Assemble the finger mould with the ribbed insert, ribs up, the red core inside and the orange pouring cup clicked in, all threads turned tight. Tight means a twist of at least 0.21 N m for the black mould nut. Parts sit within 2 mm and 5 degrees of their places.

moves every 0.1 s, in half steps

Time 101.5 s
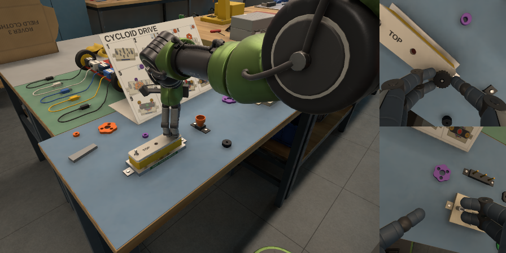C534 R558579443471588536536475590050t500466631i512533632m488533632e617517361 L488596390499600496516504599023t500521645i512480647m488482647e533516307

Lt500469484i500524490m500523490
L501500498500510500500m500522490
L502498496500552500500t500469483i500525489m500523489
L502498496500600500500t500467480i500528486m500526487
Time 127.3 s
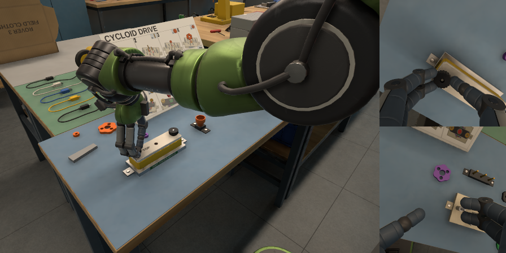C534 R558579443471588536536475590050t500466631i512533632m488533632e617517361 L465596368498600495538506592018t500519645i512483647m488484646e526515304

L504498497501652498500
L502498496499652497500
L502498496499654497500
L501498498499654497500
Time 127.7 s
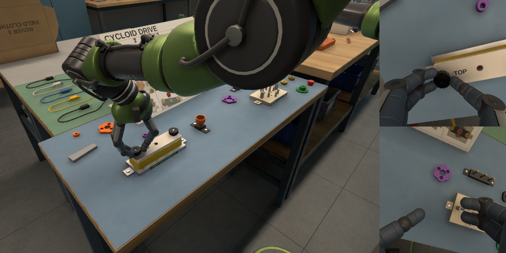C534 R558579443471588537536475590050t500466631i512533632m488533632e617517361 L465596368495600499595506532018t500519645i512483647m488484646e516511312

L502498496499652497500
L502498496498652499500
L502498496498652499500
L501498498497652501500
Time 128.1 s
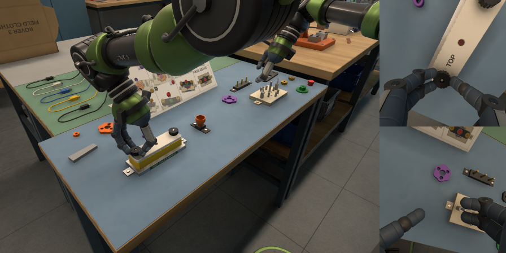C534 R558579443471588537536475590050t500466631i512533632m488533632e617517361 L465596367496600503586505450018t500519645i512483647m488484646e511506320

L501498498497652501500
L501498498497652501500
L501498498497654501500
L501498498497654501500
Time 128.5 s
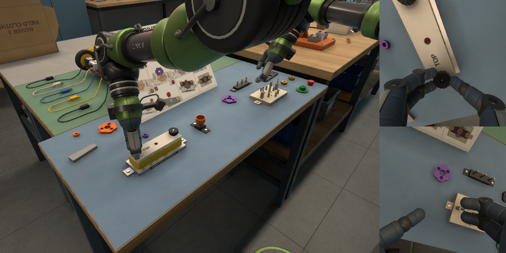C534 R558579443471588536536475590050t500466631i512533632m488533632e617517361 L465596367500600506520505402018t500519645i512483647m488484646e516507322

L501498498499654502500
L501498498499654502500
L501498498498654504500
L502498501500654504500
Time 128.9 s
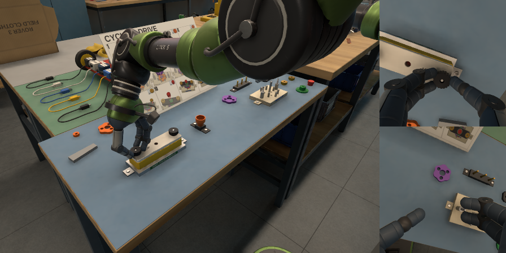C534 R558579443471588536536475590050t500466631i512533632m488533632e617517361 L465596368505600504439506421018t500519645i512483647m488484646e525512315

L502498501501654503500
L503498499501654503500
L503498499501652503500
L503498499503644504500
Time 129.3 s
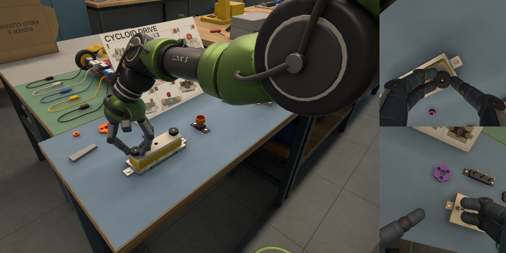C534 R558579443471588536536475590050t500466631i512533632m488533632e617517361 L465596368506600499400506494018t500519645i512484647m488484646e532516305

L503498499504634502500
L501498498504606505500
L500498500504566505500
hold
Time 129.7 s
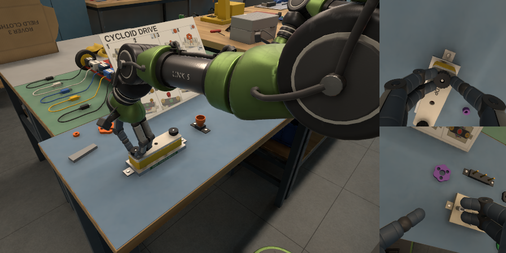C534 R558579443471588536536475590050t500466631i512533632m488533632e617517361 L465596368504600497416505555018t500519645i512484647m488484646e535517300

L501498498502510501500
hold
hold
hold
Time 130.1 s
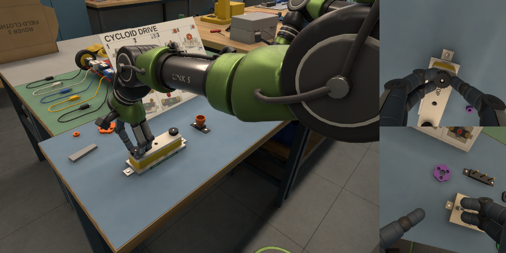C534 R558579443471588536536475590050t500466631i512533632m488533632e617517361 L465596368504600497419505558018t500519645i512483647m488484646e535518299

L501498498500496500500t500490497i500508497m500506498
L501498498500486500500t500497499i500503499m500502499
L502496496500454500500t500501500i500499500m500499500
L500494496500420500500t500502500i500498500m500498500
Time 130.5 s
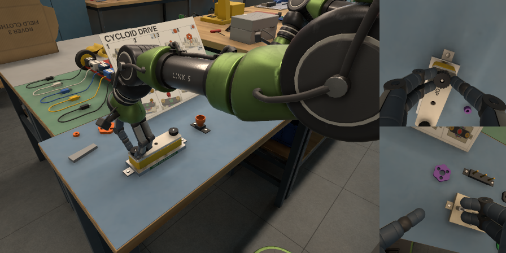C534 R558579443471588536536475590050t500466631i512533632m488533632e617517361 L465596368504600497414505552021t500520645i512483647m488483646e535517300

L500494496500390500500t500503500i500497500m500497500
L499492497499370502500t500503500i500496500m500496500
L500492500499358502500t500505500i500494500m500494500
L498492499499350502500i500495500
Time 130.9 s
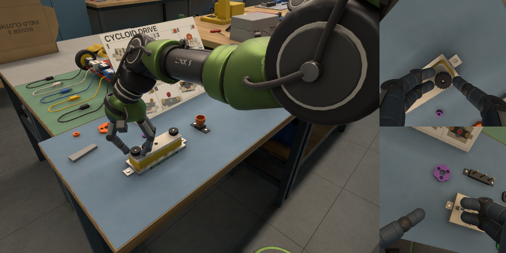C534 R558579443471588537536475590050t500466631i512533632m488533632e617517361 L465595367506600500401506488029t500525646i512478647m488479646e532516305

L500494500499348502500t500501500
L499496497499348502500
L502498496497350501500
L502498496497350501500m500499500
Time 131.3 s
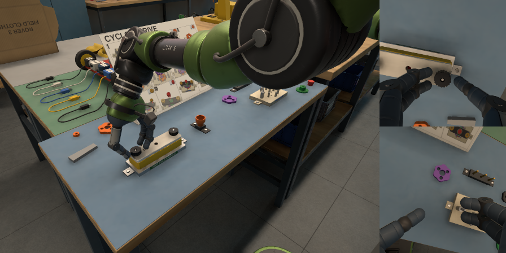C534 R558579443471588536536475590050t500466631i512533632m488533632e617517361 L465595367503600505444505417034t500526646i512475647m488476646e525512315

L504498497498350499500
L504496497498350499500
L504496497498350499500
L504496497498350499500
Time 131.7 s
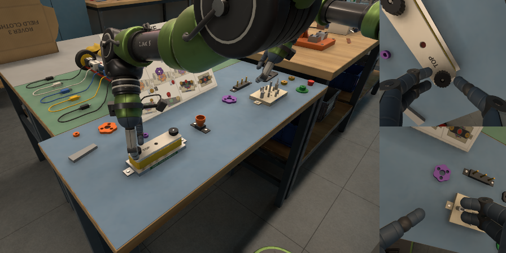C534 R558579443471588536536475590050t500466631i512533632m488533632e617517361 L465594368499600505524505403034t500526646i512475647m488475646e516507322

L504498497498350499500
L504498497498350499500
L501498498500350500500
L502498501501348498500
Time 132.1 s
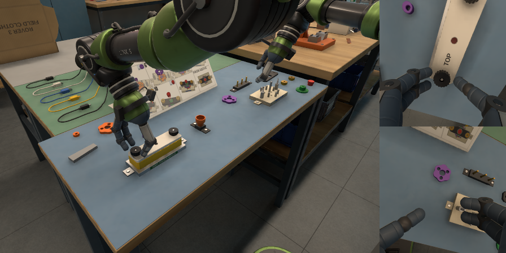C534 R558579443471588536536475590050t500466631i512533632m488533632e617517361 L465594368495600502589505454034t500526646i512475647m488475646e512506320

L502498501501348498500
L503498499501348498500
L503498499501350498500
L503498499501350498500
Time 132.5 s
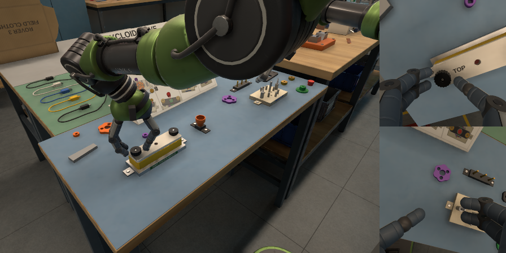C534 R558579443471588536536475590050t500466631i512533632m488533632e617517361 L465594368495600498593505536034t500526646i512475647m488475646e516511312

L503498499502350501500
L502498501502350501500
L502500501502350501500
L500500500502350501500
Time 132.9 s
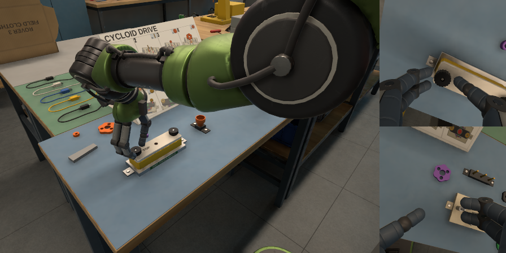C534 R558579443471588537536475590050t500466631i512533632m488533632e617517361 L465594368499600495535505594034t500526646i512475647m488475646e526515304

L500502500502354501500
L500504500501364503500
L500506500501378503500
L499504502503416504500
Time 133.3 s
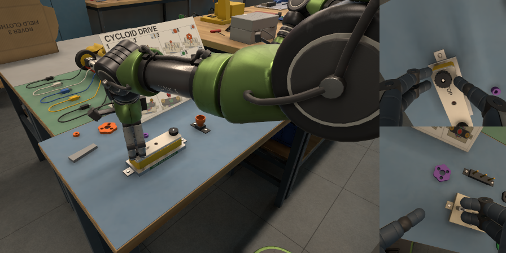C534 R558579443471588537536475590050t500466631i512533632m488533632e617517361 L465595367503600494458506591034t500526646i512475647m488475646e534517299

L501500503504454502500
hold
hold
hold
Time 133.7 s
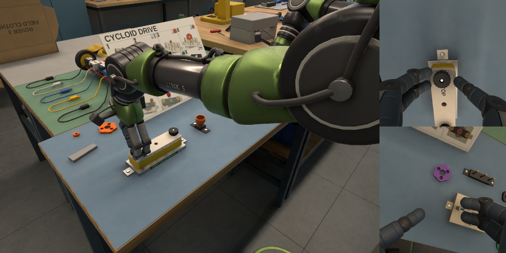C534 R558579443471588536536475590050t500466631i512533632m488533632e617517361 L465596368503600497441504581034t500526646i512475647m488475646e535518299

hold
Lt500495500i500505500m500504500
hold
Lt500495500i500505500m500504500
Lt500495500i500506500m500504500
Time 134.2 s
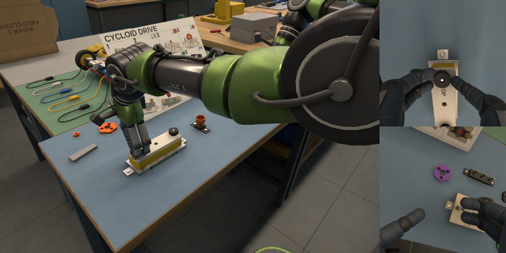C534 R558579443471588536536475590050t500466631i512533632m488533632e617517361 L465596368503600497441505581025t500521646i512480647m488479646e535518299

Lt500497500i500505500m500504500
Lt500500499i500501500m500504501
Lt500501499m500504500
Lm500505500
Lt500496499i500504499m500502499
Lt500491498i500508498m500504498
hold
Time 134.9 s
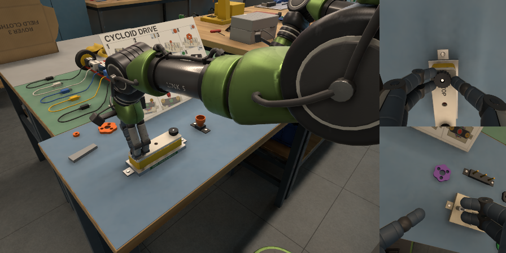C534 R558579443471588536536475590050t500466631i512533632m488533632e617517361 L465596368503600496441505581020t500520645i512482647m488483646e535518299

Lt500491497m500505498
L501498498500520500500t500491497i500508497m500506498
L503498499500556500500
L504500497500592500500t500491497i500509497
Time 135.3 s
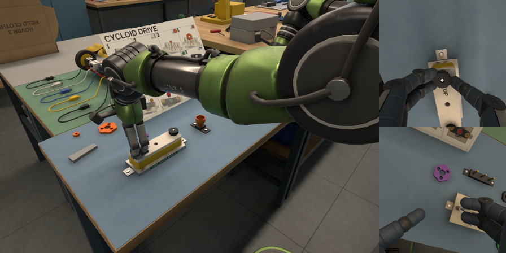C534 R558579443471588536536475590050t500466631i512533632m488533632e617517361 L465596368502600495455505589019t500519645i512483647m488484646e534517299

L504500497500620500500t500490497m500506498
L503498499500638500500t500489496i500510497m500507498
L503498499503648499500t500487495m500508497
L503498499503652499500
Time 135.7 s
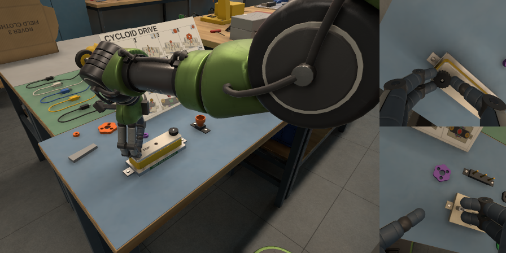C534 R558579443471588536536475590050t500466631i512533632m488533632e617517361 L465596368498600494528506596019t500519645i512483647m488484646e528516302

L502498496504652497500t500488496i500511496
L502498496501652498500
L502498496499652497500
L502498496499652497500
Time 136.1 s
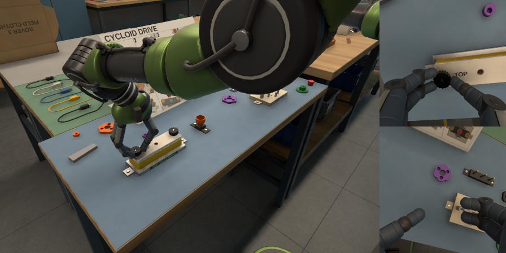C534 R558579443471588537536475590050t500466631i512533632m488533632e617517361 L465596368495600498591505542018t500519645i512483647m488484646e518512310

L502498496499652497500
L502498496499652497500
L502498496498654499500
L502498496498654499500
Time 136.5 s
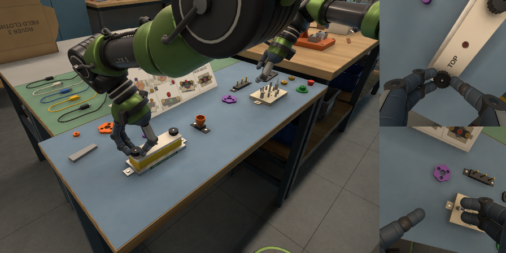C534 R558579443471588537536475590050t500466631i512533632m488533632e617517361 L465596367496600503591505459018t500519645i512483647m488484646e511507319

L502498496497654501500
L501498498497652501500
L501498498497652501500
L501498498497652501500
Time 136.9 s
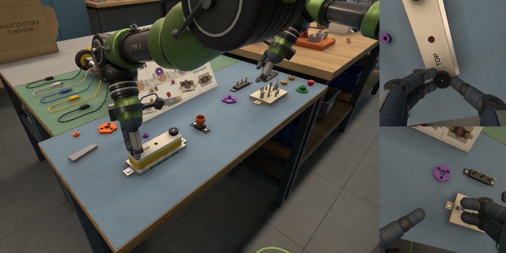C534 R558579443471588536536475590050t500466631i512533632m488533632e617517361 L465596367499600506530506405018t500519645i512483647m488484646e514506322

L501498498497654501500
L501498498498654504500
L501498498498654504500
L501498498498654504500
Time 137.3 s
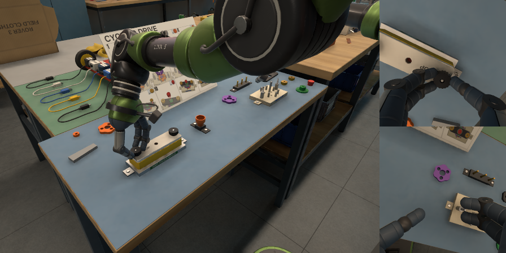C534 R558579443471588536536475590050t500466631i512533632m488533632e617517361 L465596368504600504448506415019t500519645i512483647m488484646e522511317

L501498498499654502500
L501498498501654503500
L503498499501654503500
L503498499503652504500
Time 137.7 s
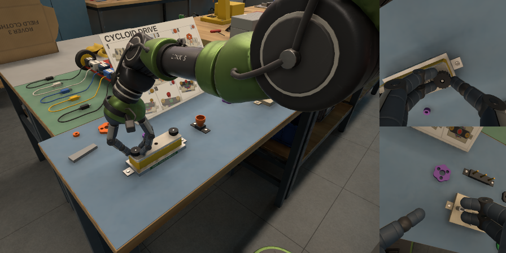C534 R558579443471588536536475590050t500466631i512533632m488533632e617517361 L465596368507600500402506484019t500519645i512483647m488485646e531516307

L503498499503644504500
L501498498503634504500
L501498498503606504500
L499498497503566504500
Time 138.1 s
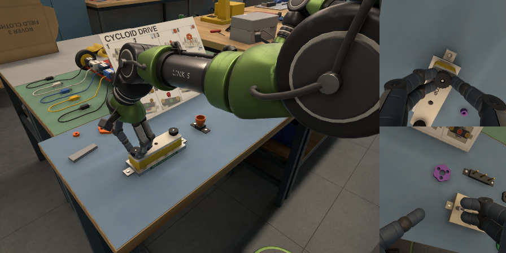C534 R558579443471588536536475590050t500466631i512533632m488533632e617517361 L465596368505600497415506552018t500520645i512484646m488485646e535517300

hold
hold
hold
hold
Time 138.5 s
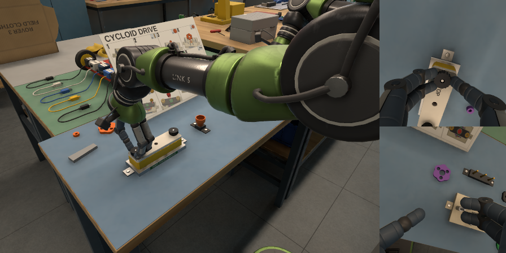C534 R558579443471588536536475590050t500466631i512533632m488533632e617517361 L465596368504600497419505558018t500520645i512483646m488485646e535518299

L499498497502494501500t500490497i500507498m500505499
L499498497502484501500t500497499i500503499m500502499
L500496496500454500500t500501500i500499500m500499500
L500494496500420500500t500502500i500498500m500498500
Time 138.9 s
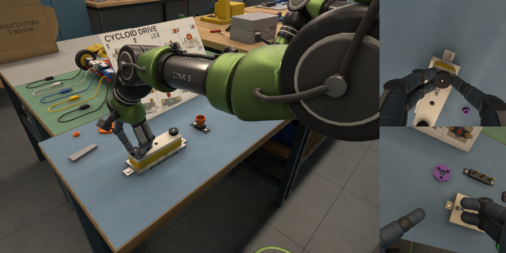C534 R558579443471588536536475590050t500466631i512533632m488533632e617517361 L465596368505600498412505547022t500521645i512482647m488483646e535517299

L500492496500390500500t500503500i500497500m500497500
L499492497499370502500t500504500i500496500m500496500
L498492499499358502500t500505500i500494500m500494500
L498494499498352504500m500495500
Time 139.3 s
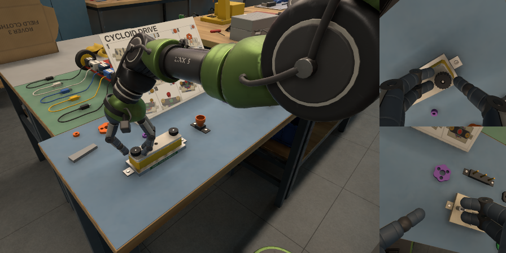C534 R558579443471588537536475590050t500466631i512533632m488533632e617517361 L465595367506600501403506478032t500526645i512477647m488478646e532516305

L500494500498348504500t500501500m500496500
L501496498499348502500t500499500
L501496498499348502500
L502498496498350499500
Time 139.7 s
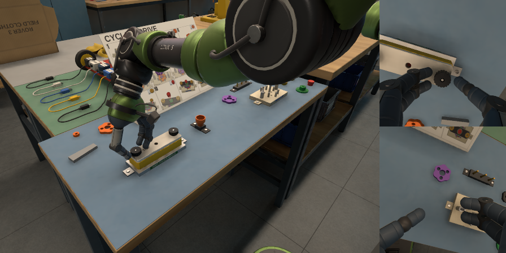C534 R558579443471588536536475590050t500466631i512533632m488533632e617517361 L465595367502600505453505412034t500526645i512475647m488475646e525512315

L504498497498350499500
L504498497498350499500
L504496497498350499500
L502496496498350499500
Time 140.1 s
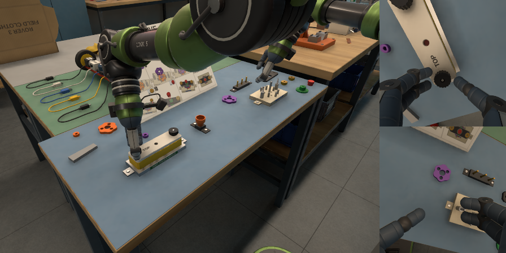C534 R558579443471588536536475590050t500466631i512533632m488533632e617517361 L465595368498600505535505406034t500526645i512475647m488475646e516507322

L504498497499350497500
L504498497499350497500
L503498499501350498500
L503498499500350500500
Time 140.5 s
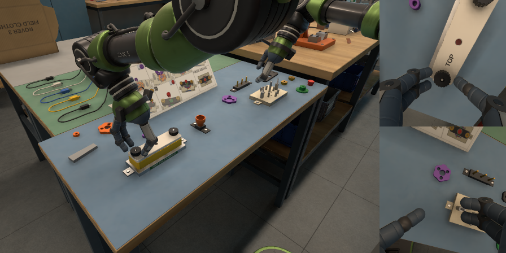C534 R558579443471588536536475590050t500466631i512533632m488533632e617517361 L465595368495600502593505463034t500526645i512475647m488475646e511506320

L503498499500350500500
L503498499501348498500
L502498501501348498500
L502498501501348498500
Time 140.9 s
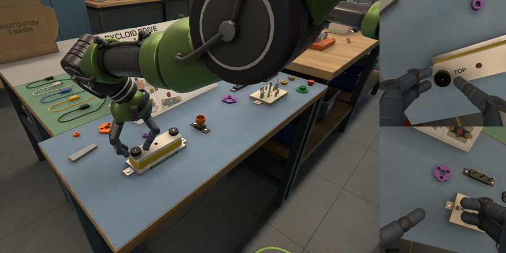C534 R558579443471588536536475590050t500466631i512533632m488533632e617517361 L465595368496600497589505546034t500526645i512475647m488475646e516511312

L502498501501350498500
L502498501502350501500
L501498498502350501500
L501500498502350501500
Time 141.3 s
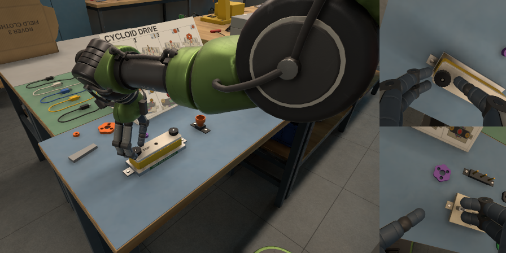C534 R558579443471588536536475590050t500466631i512533632m488533632e617517361 L465595368499600494524506597034t500526645i512475647m488475646e526515304

L501502498502354501500
L500504500501364503500
L499506502501378503500
L501504503503416504500
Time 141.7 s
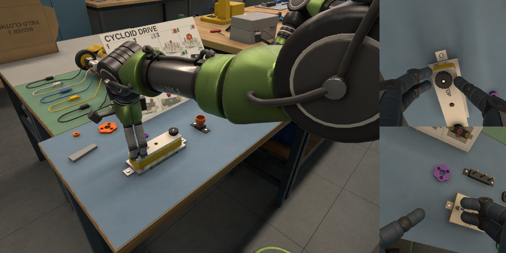C534 R558579443471588537536475590050t500466631i512533632m488533632e617517361 L465596368503600495452506587034t500526645i512475647m488475646e533517299

hold
hold
hold
L501498498500498500500
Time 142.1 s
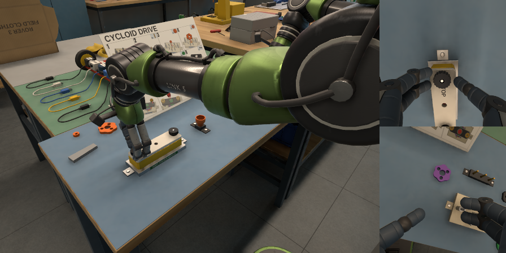C534 R558579443471588536536475590050t500466631i512533632m488533632e617517361 L465596368502600496441504581034t500526645i512475647m488475646e535518299

hold
hold
hold
Lt500495500i500506500m500504500
hold
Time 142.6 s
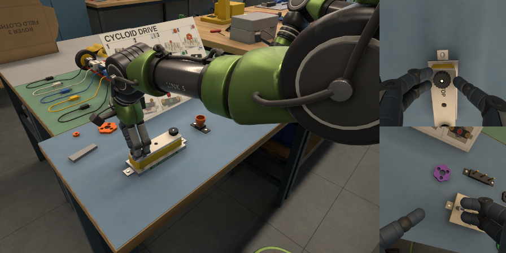C534 R558579443471588536536475590050t500466631i512533632m488533632e617517361 L465596368503600496441504580029t500524645i512478647m488477646e535518299

Lt500495500m500504500
Lt500495500i500506500m500504500
Lt500495500i500506500m500504500
Lt500501500i500501500m500504500
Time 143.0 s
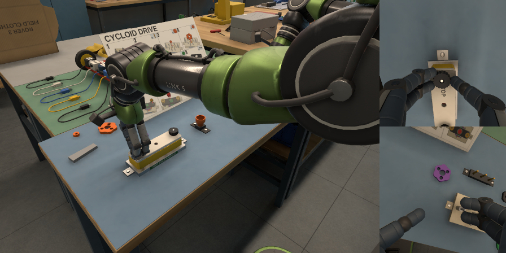C534 R558579443471588536536475590050t500466631i512533632m488533632e617517361 L465596368503600496441504580022t500521646i512482648m488482647e535518299

Lt500501500m500505500
Lt500496499i500505499m500501500
Lt500490497i500508497m500503498
Lt500488496i500510497m500505498
L503500499500520500500
L503500499500556500500m500506498
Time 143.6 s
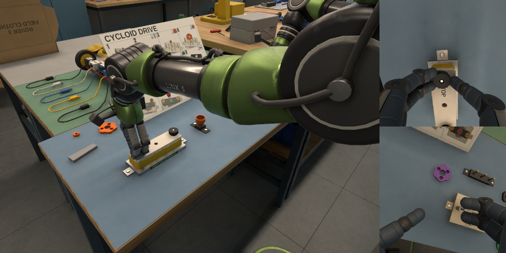C534 R558579443471588536536475590050t500466631i512533632m488533632e617517361 L465596368503600496445505583019t500519645i512483647m488482646e535518299

L504500497500594500500
L505500498500622500500
L505500498501638498500t500488496i500510497m500506498
L505500498501648498500t500487495i500511496m500507498
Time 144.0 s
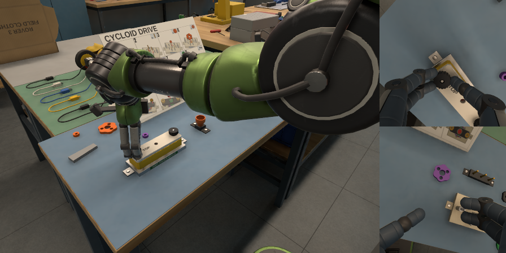C534 R558579443471588536536475590050t500466631i512533632m488533632e617517361 L465596368499600494507506600019t500519645i512483647m488483646e530517301

L505500498501652498500t500486495
L504498497501654498500
L505498496502652496500
L505498496502652496500m500508497
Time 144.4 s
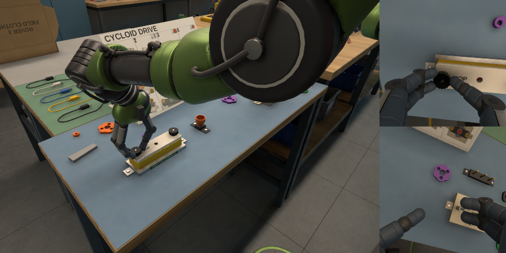C534 R558579443471588536536475590050t500466631i512533632m488533632e617517361 L465596368495600497580506560019t500519645i512483647m488483646e520513308

L505498496500652496500
L503498495499652497500
L503498495499652497500
L503498495498652499500
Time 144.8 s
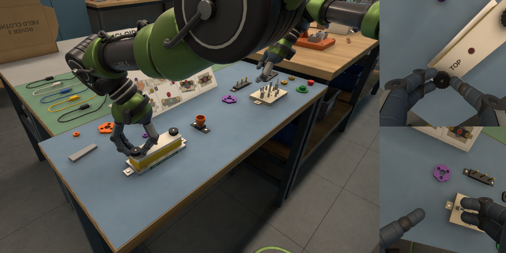C534 R558579443471588536536475590050t500466631i512533632m488533632e617517361 L465596368495600501598505479019t500519645i512483647m488483646e512508317

L500498496498652499500
L500498496498650499500
L500498496498650499500
L499498497498652499500
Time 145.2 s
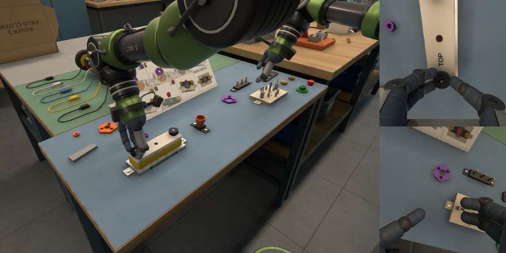C534 R558579443471588536536475590050t500466631i512533632m488533632e617517361 L465596367498600504549505413018t500518645i512483647m488483646e512506323

L499500497498652499500
L499498497500652500500
L499498497500652500500
L498498499499652502500
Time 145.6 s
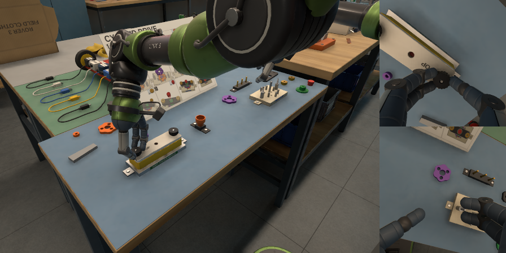C534 R558579443471588536536475590050t500466631i512533632m488533632e617517361 L465596367502600505466505406018t500518645i512483647m488483646e520510319

L498498499499652502500
L500500500499652502500
L500500500499652502500
L502498501501652503500
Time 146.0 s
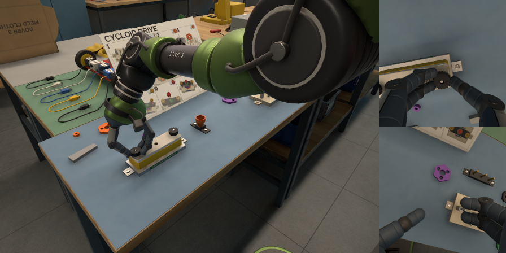C534 R558579443471588536536475590050t500466631i512533632m488533632e617517361 L465596367505600501407505464018t500518645i512483647m488483646e529515310

L502498501502650501500
L502498501502642501500
L502500501502632501500
L502498501504604502500
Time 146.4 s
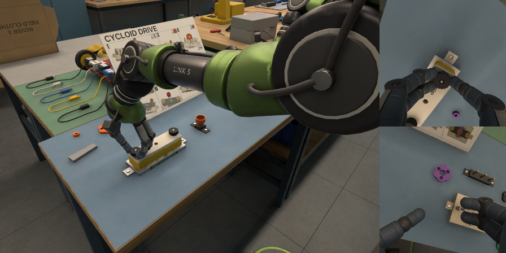C534 R558579443471588536536475590050t500466631i512533632m488533632e617517361 L464596368505600497409506541018t500519645i512483647m488483646e534517301

L502498501504566502500
hold
hold
hold
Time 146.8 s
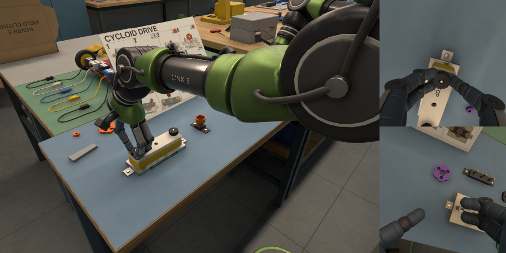C534 R558579443471588537536475590050t500466631i512533632m488533632e617517361 L464596368503600497419504559018t500518645i512483647m488483646e535518299

hold
L503498499500494500500t500491497i500509497m500506498
L503498499500484500500t500497499i500503499m500502499
L504498497500452500500t500501500i500499500m500499500
L502496496500420500500t500502500i500498500m500498500
